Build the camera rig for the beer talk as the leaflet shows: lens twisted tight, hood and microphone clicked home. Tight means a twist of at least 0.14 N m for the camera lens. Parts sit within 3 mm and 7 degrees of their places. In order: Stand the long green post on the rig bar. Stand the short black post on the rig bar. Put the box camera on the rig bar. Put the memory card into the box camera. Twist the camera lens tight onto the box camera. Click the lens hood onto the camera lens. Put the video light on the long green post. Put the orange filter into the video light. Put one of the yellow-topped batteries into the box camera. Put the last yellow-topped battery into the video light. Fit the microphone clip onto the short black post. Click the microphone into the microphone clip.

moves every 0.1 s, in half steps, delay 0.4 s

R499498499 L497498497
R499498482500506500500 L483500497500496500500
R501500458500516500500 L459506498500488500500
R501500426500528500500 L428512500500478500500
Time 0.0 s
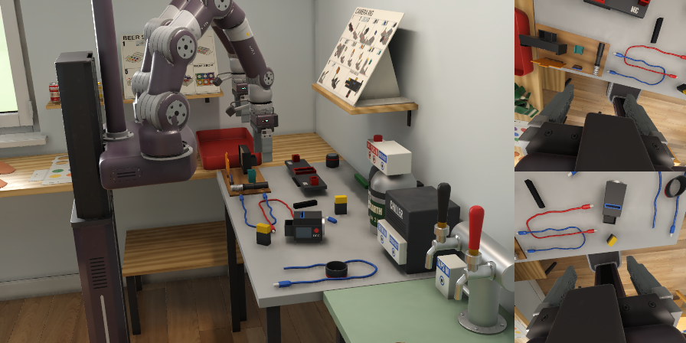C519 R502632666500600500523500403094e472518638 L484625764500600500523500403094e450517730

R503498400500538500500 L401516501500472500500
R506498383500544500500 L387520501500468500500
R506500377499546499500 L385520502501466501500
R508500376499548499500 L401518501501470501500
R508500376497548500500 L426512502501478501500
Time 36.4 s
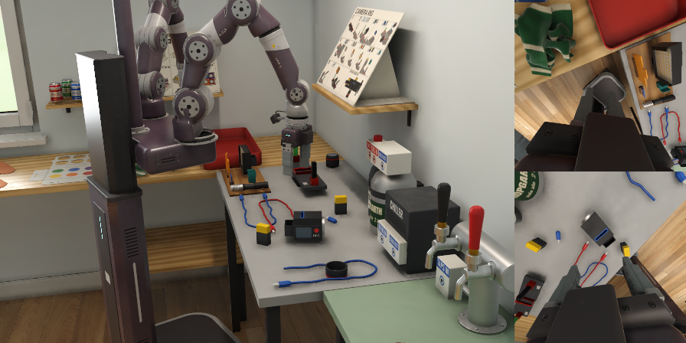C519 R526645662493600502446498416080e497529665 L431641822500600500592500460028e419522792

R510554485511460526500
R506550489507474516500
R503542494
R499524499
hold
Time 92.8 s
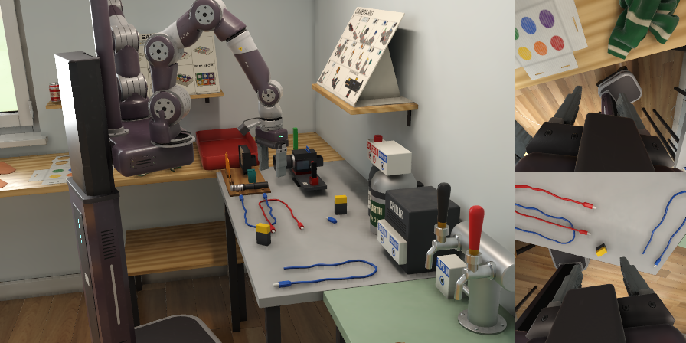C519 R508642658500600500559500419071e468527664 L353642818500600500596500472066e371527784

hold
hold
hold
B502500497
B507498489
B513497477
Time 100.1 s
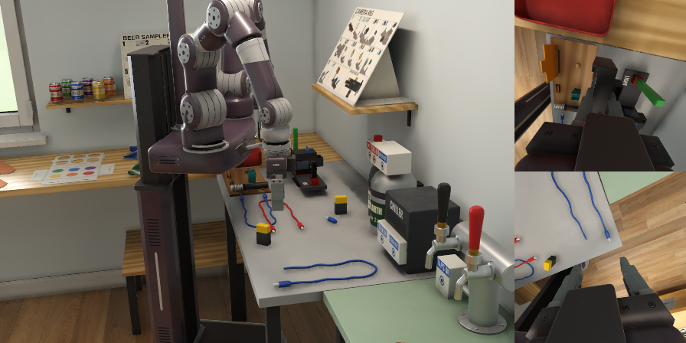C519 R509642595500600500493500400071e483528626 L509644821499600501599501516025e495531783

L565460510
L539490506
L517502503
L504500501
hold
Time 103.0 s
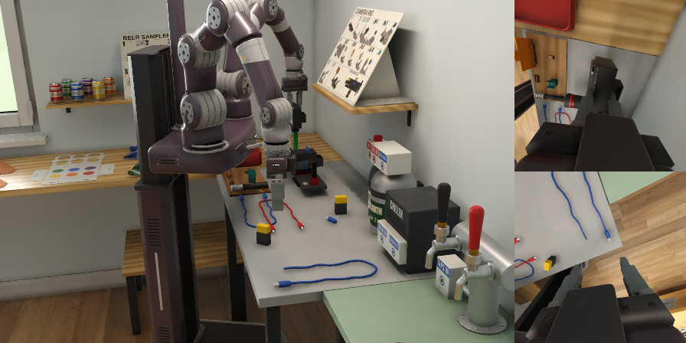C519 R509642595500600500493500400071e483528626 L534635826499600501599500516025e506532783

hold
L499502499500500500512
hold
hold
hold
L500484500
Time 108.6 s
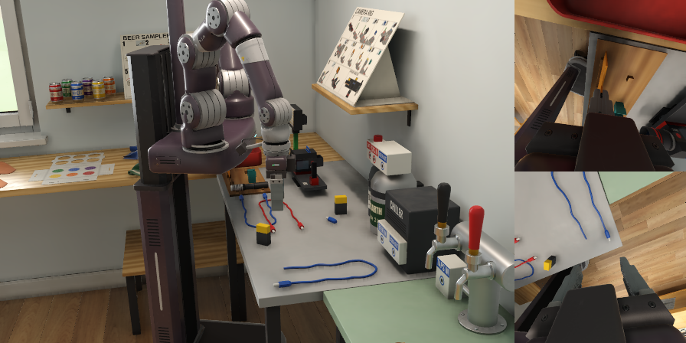C519 R509642595500600500493500400071e483528626 L465673814503598479599500516001e468551803

L510446499500520500500
L520446500500536500500
L532450505500552500500
L539454506500562500500
L544456505500566500500
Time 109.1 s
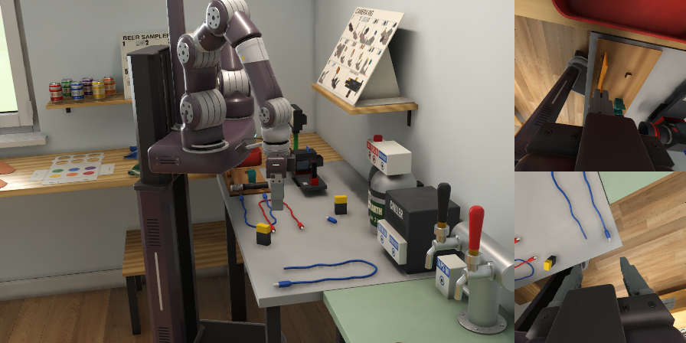C519 R509642595500600500493500400071e483528626 L466664814502598480600500509002e470544798

L545454506500566500500
L545454506499566499500
L545456506499566499500
L544456508500566500500
L544454508500564500500
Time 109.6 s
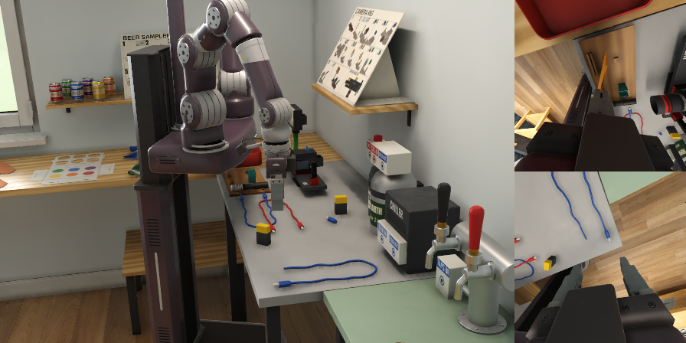C519 R509642595500600500493500400071e483528626 L476651816490598482589501455002e481535791

L545454509500564500500
L547456508499566499500
L548456509499566499500
L547456508500564500500
L546456511500564500500
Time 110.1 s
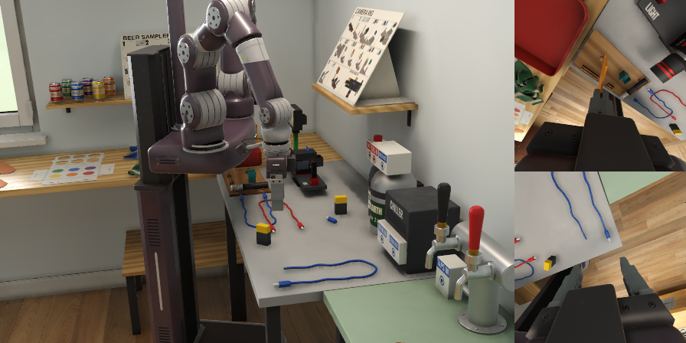C519 R509642595500600500493500400071e483528626 L487641818482598490552501414002e489528783

L547456508500566500500
L548454509500566500500
L548456509500564500500
L549456511499564499500
L548456509499566499500
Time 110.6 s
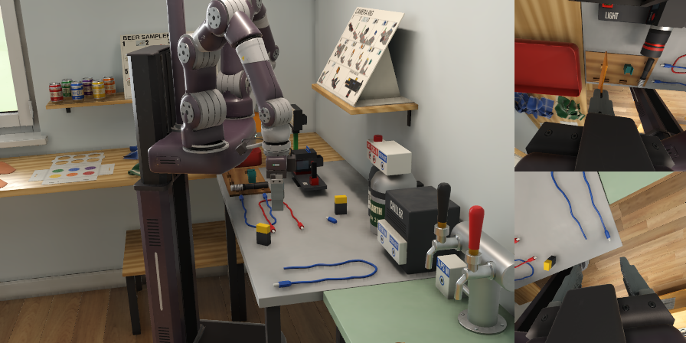C519 R509642595500600500493500400071e483528626 L500629820479598502492500400002e493523774

L549454508500566500500
L549454508500566500500
L549456508499566499500
L549456508499564499500
L548458506501564499500
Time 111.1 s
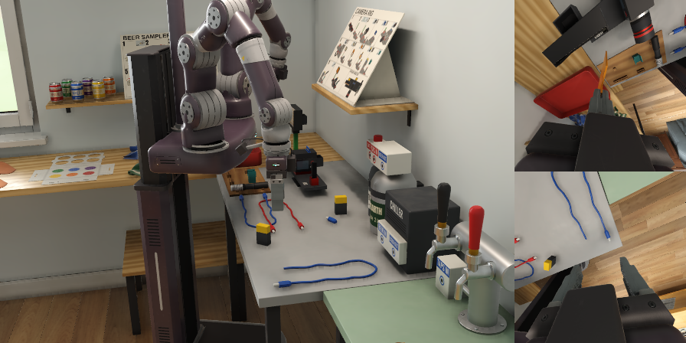C519 R509642595500600500493500400071e483528626 L515616823484598515432500427002e494519767

L541470505501552499500
L531492503500532500500
L518506502500516500500
L507506502
hold
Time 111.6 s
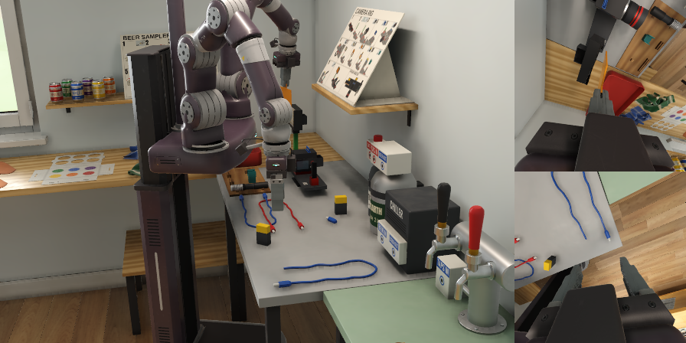C519 R509642595500600500493500400071e483528626 L527605825494598521404500472002e495517764

hold
hold
hold
hold
hold
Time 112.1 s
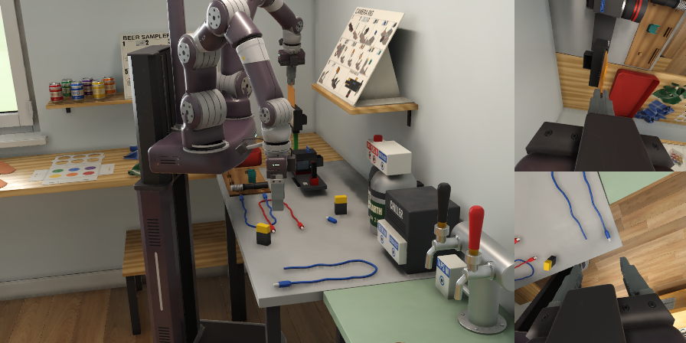C519 R509642595500600500493500400071e483528626 L530606825496598521401500483002e496518765

hold
hold
hold
hold
hold
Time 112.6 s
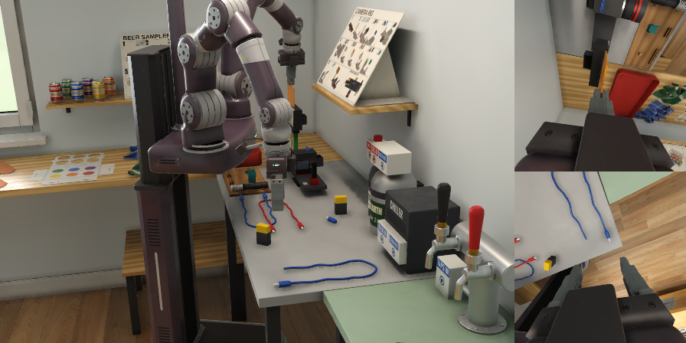C519 R509642595500600500493500400071e483528626 L530606825496598521401500483002e496518765

hold
hold
hold
L499506499500502500500
L499510499
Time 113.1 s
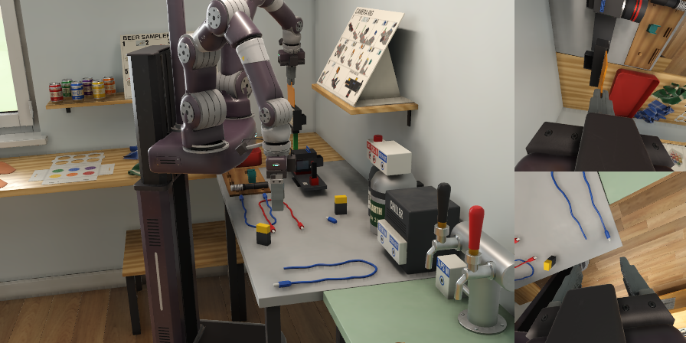C519 R509642595500600500493500400071e483528626 L530606825496598521401500483002e496518765

L497510500500502500500
L497506500
L499506499
L501508499
L501508499
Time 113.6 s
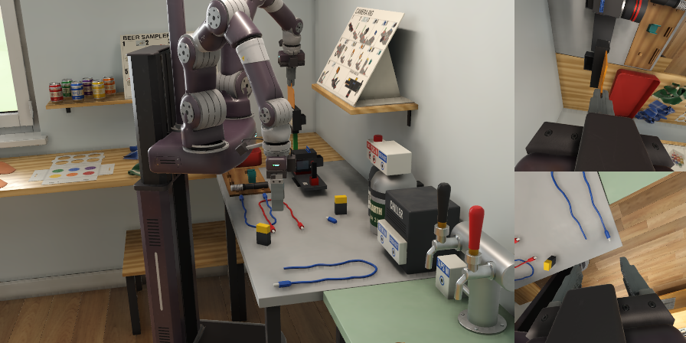C519 R509642595500600500493500400071e483528626 L530608825497598521401500484002e496518765

L500508500
L499510499
L499512499
L499508499
hold
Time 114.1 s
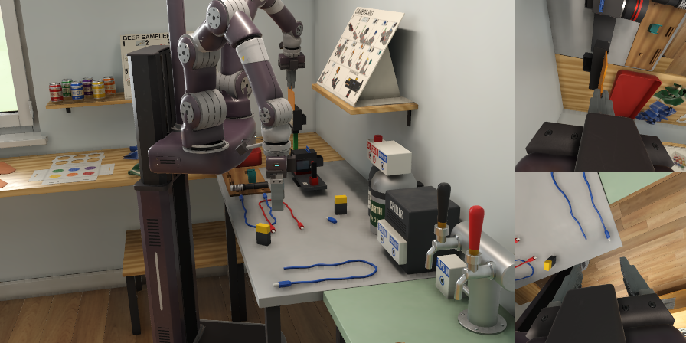C519 R509642595500600500493500400071e483528626 L531610825497598521401500484002e497518766

hold
hold
hold
L499518501
L499538501
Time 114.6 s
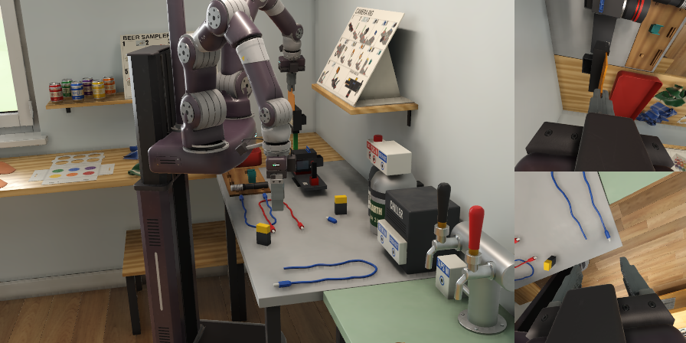C519 R509642595500600500493500400071e483528626 L530612825497598521401500484002e497519767

L500550500
L499550499
L499548499
L499542499
L499524499
L499508499
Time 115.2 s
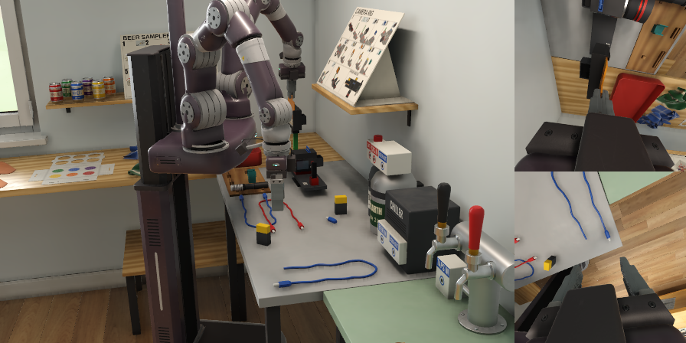C519 R509642595500600500493500400071e483528626 L530623825496598521401500484002e500522771

hold
hold
hold
L500500500500500500513
hold
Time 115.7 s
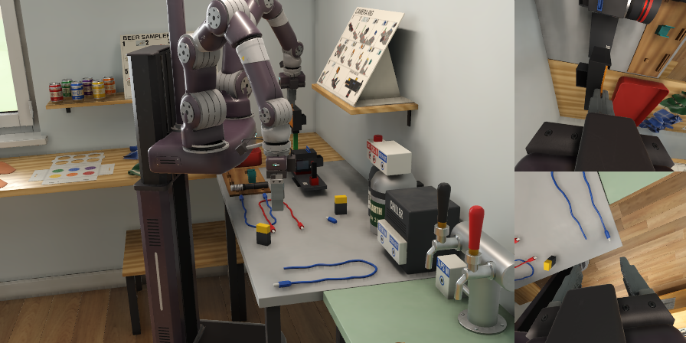C519 R509642595500600500493500400071e483528626 L530628825497598521401500484002e502524773

hold
hold
L499486499
L499466496
L500442494
L499422496
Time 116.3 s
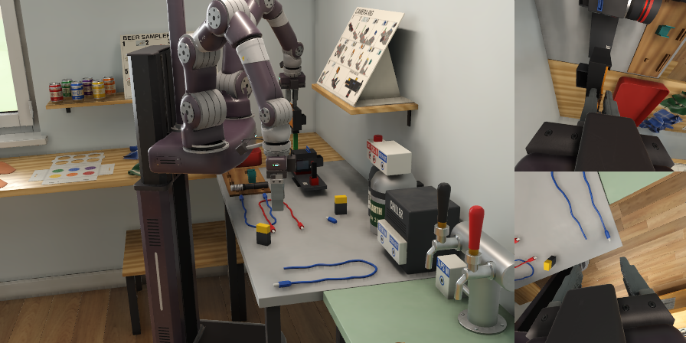C519 R509642595500600500493500400071e483528626 L531628825496598521401500484015e502524773

L499422499
L499436499
L500458500
L500480500
hold
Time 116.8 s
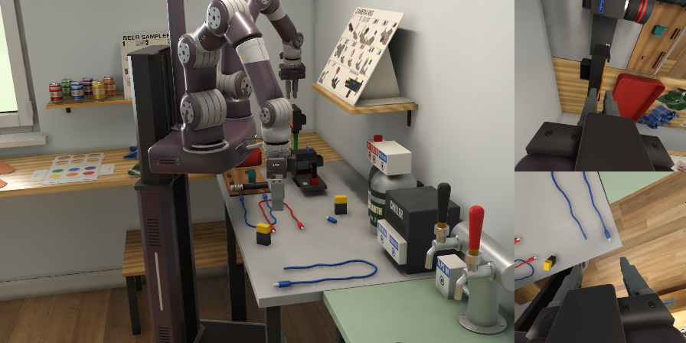C519 R509642595500600500493500400071e483528626 L531613824497598522401500484015e497519766

hold
hold
hold
B499495500
B498486500
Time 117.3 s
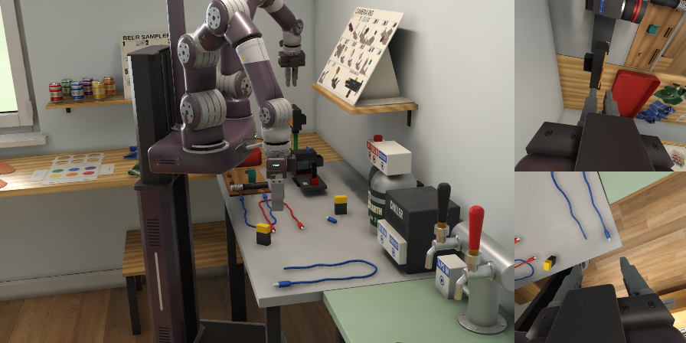C519 R509642595500600500493500400071e483528626 L531607824497598521401500484015e496518764

B497476500
B495468500
B494460499
B493452499
B493446500
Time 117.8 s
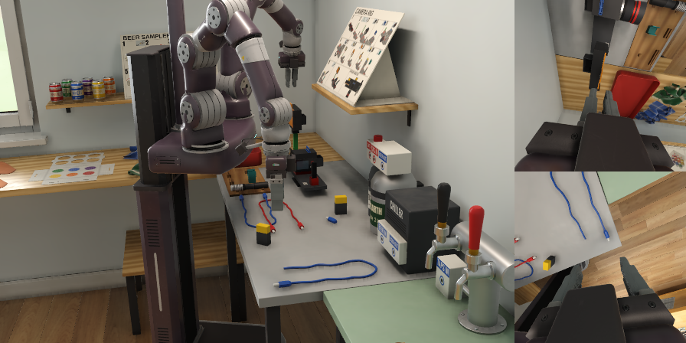C519 R508642591499600500493500400071e481528621 L529608820496598521401500484015e494518759

B492441500
B491436499
B490432499
B490431500
B490430500
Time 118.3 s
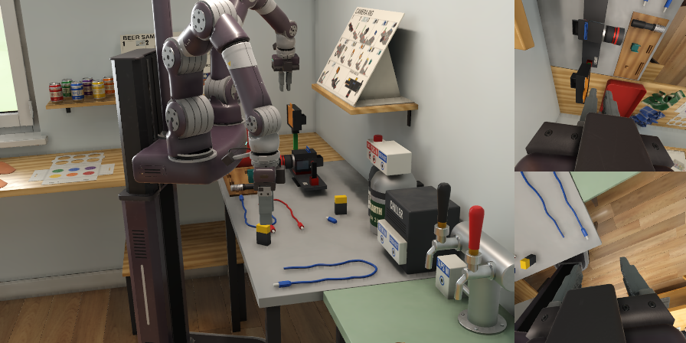C519 R500642568500600500493500400071e472528595 L522608797497598521401500484015e485518734

B490431499
B490433499
B491436499
B492440500
B492446500
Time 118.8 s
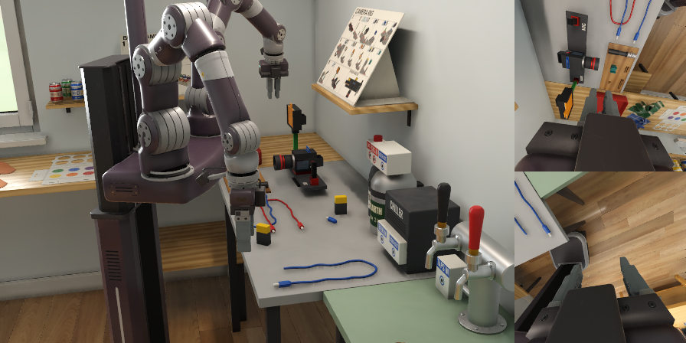C519 R486642529500600500493500400071e460528560 L508607758497598521401500485015e473518699

B493453500
B494460499
B496468499
B497476500
B498486500
